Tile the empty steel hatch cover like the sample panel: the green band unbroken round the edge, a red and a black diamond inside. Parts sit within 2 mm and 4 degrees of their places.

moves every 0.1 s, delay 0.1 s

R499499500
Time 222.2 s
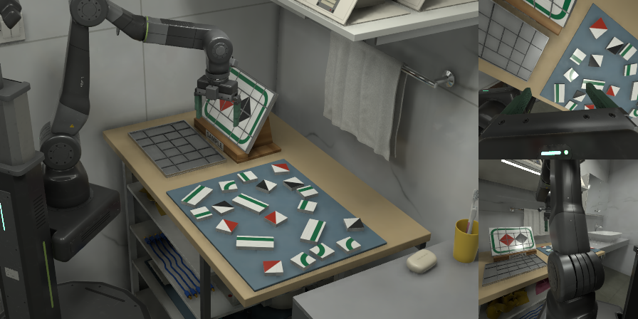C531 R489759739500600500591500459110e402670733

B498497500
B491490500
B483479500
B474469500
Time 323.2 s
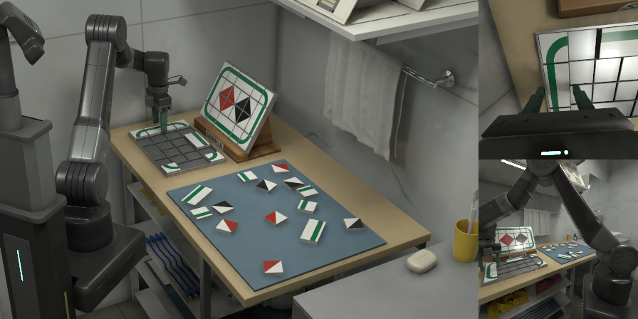C531 R437805817500600500550500413058e411694745

R527487466500496500500
R532490459500494500500
R533492456500494500500
R533493456500494500500
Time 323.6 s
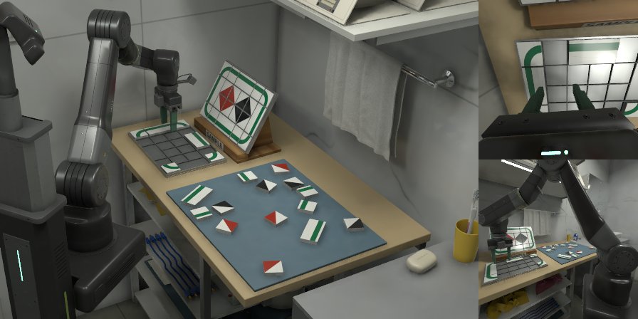C531 R448799804499600500555500417058e415687736

R534494456500494499500
R534495456499494499500
R533496457499494500500
R533497457500494500500
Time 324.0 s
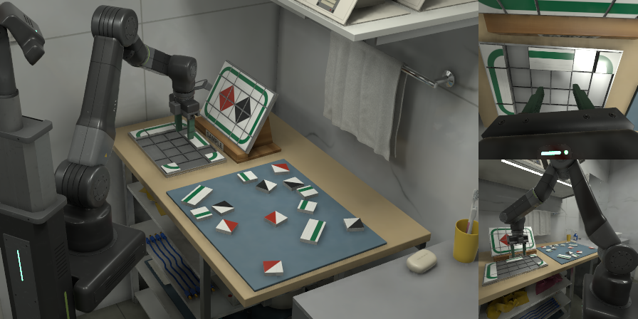C531 R464797784500600500563500423058e423681723

R533497456500495500500
R533497456500495499500
R534497457500494499500
R533497456499494499500
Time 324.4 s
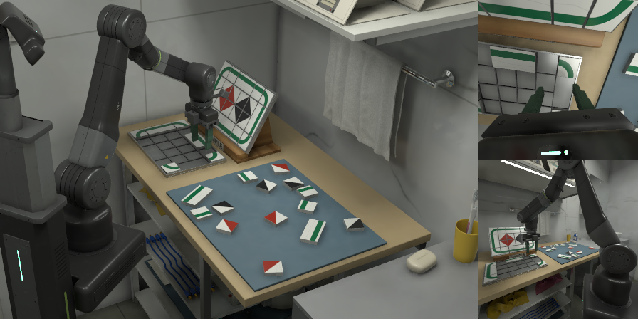C531 R479796766500600501570501428058e429678714

R533497456499494500500
R533498456499494500500
R533499456500494499500
R533499457500494499500
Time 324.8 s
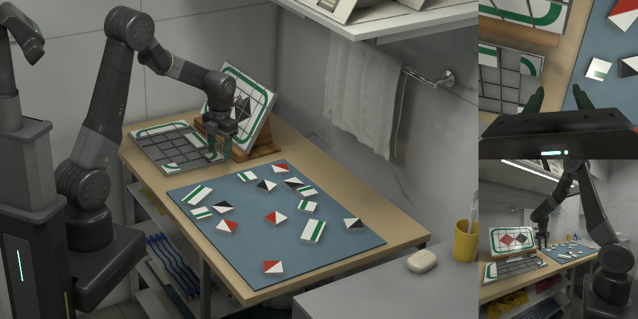C531 R492795750499600500575501434058e433678709

R533499457499494500500
R533500457499494500500
R533499457500495499500
R533499456500495499500
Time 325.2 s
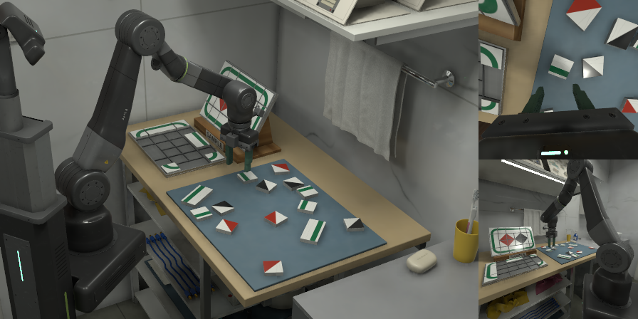C531 R507795732499600500581501441058e441679703

R533500456499494499500
R533501457499494500500
R533501457500494500500
R533501457500494499500
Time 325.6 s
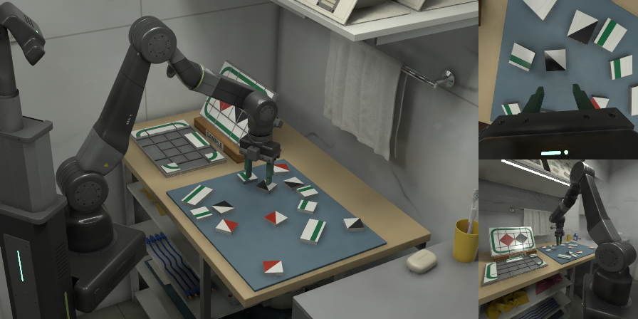C531 R522795713499600500586501448058e450681696

R532501457499494499500
R532502457499494499500
R532503457500494500500
R532503457500495500500
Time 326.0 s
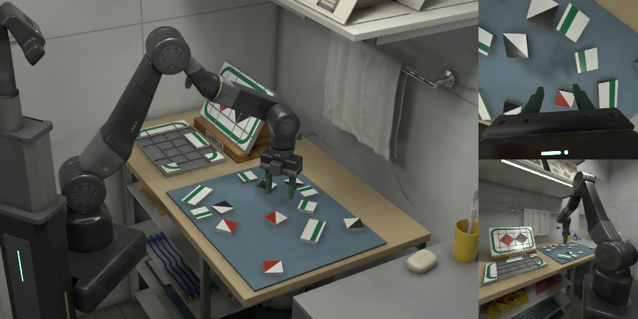C531 R539796693500600500591500457058e463687688

R532505458500495499500
R530506461500495499500
R525507466499495500500
R520507473499496499500
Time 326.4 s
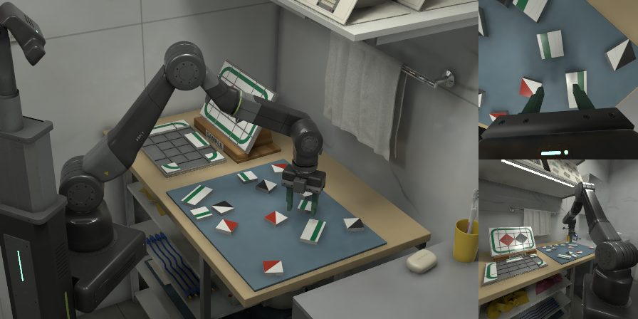C531 R553799676499600501594501465058e474695681

R513507482
R507508489500499499500
R503509495500499500500
R501509499
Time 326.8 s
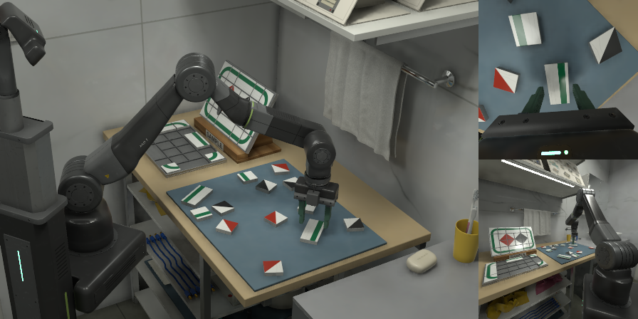C531 R558803669500600500595500468058e478699679

R499508501
R499507500
R499505500
R499503500
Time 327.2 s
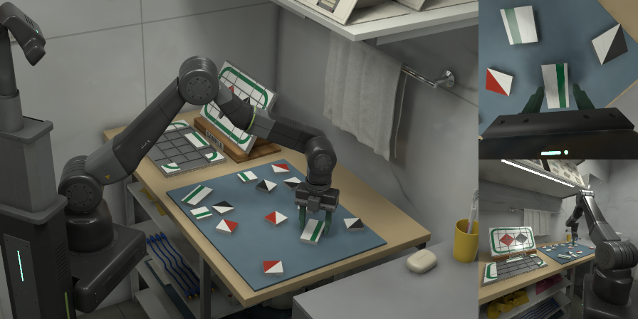C531 R558806669500600500595500468058e479700679

hold
R499500500
hold
hold
hold
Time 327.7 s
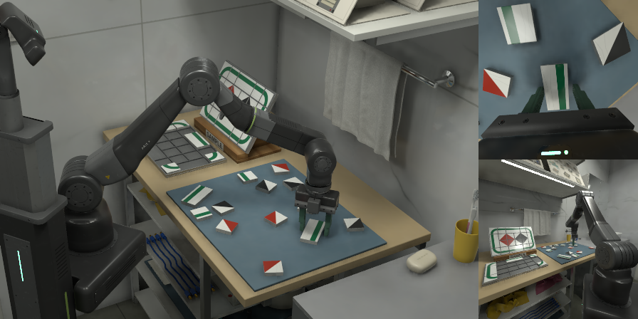C531 R558807669500600500595500468058e479700679

hold
R498499501
hold
hold
R499499500
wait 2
R499499500500500500460
R499499500500500500460
R499499500500500500460
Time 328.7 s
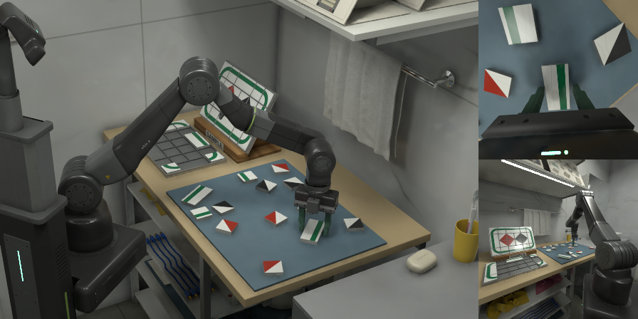C531 R558807669500600500595500468058e479700679

R499499500500500500460
R499499500500500500490
R499499500500500500490
R499495500500500500490
R499488500
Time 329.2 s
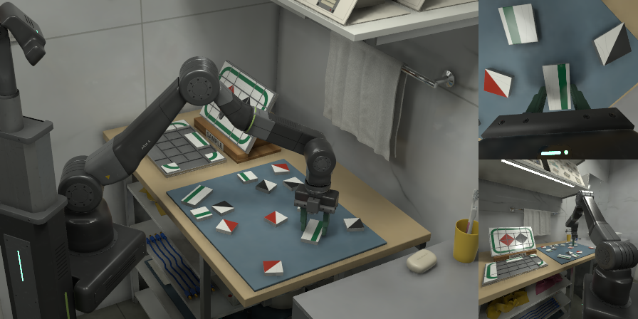C531 R558807669499600500595501468048e479700679

R494481505500501499500
R486480514500503499500
R477482525500505500500
R469487533500507501500
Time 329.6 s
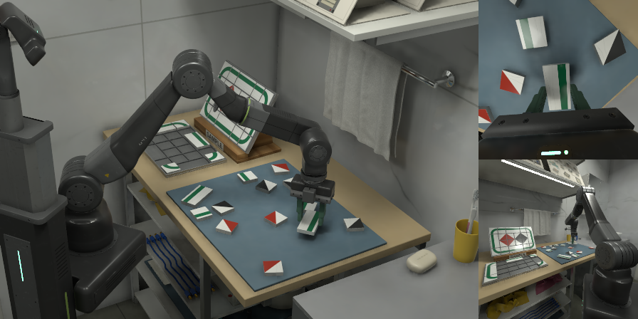C531 R554800673500600500594500465048e475696680

R464491537500508500500
R463493538500509500500
R463494539500509500500
R463495539500509501500
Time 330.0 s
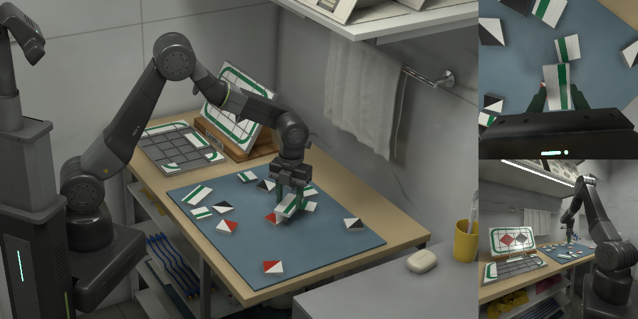C531 R537796690500600500588499452048e460685688

R462496539501508501500
R463497539501508500500
R463497539500509500500
R463498539500509500500
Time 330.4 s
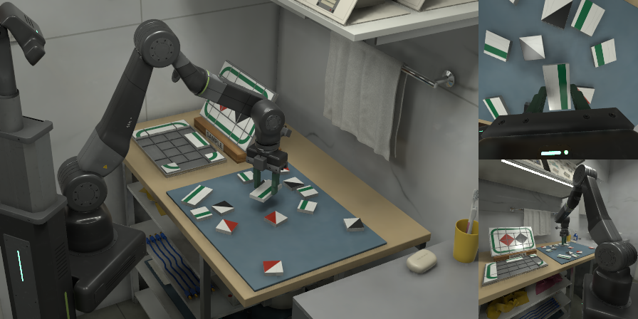C531 R523796705500600500582500443048e452681692

R463499538501508500500
R463499538501508500500
R463499539500509501500
R463500539500509501500
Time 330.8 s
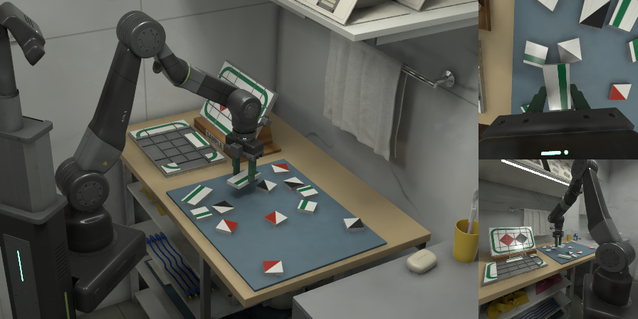C531 R507795721500600500574500433048e441677697

R463501539501508500500
R463501538501508500500
R463502538500509500500
R463503539500509500500
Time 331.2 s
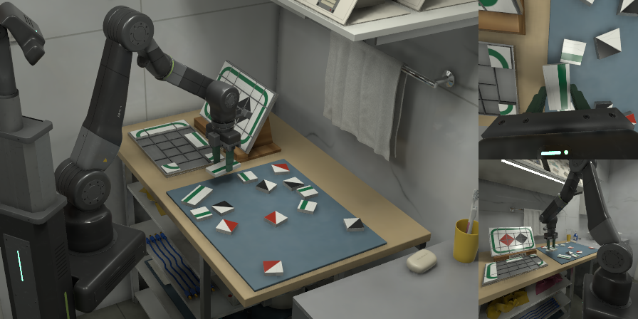C531 R489797740500600499563499423048e431675704

R464504538501508500500
R465505537501508501500
R468506533501507501500
R474507527501506500500
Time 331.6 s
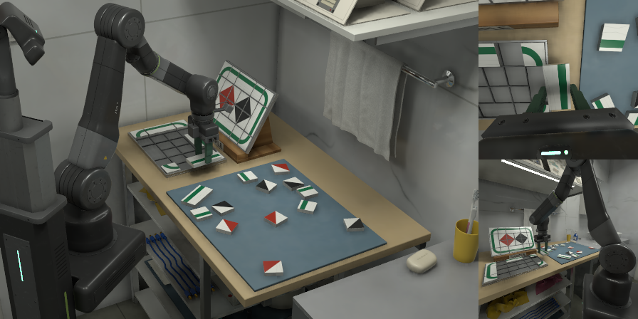C531 R474799755500600500554500416048e425676710

R481508519500504500500
R488509512500503500500
R494507506
R497503502
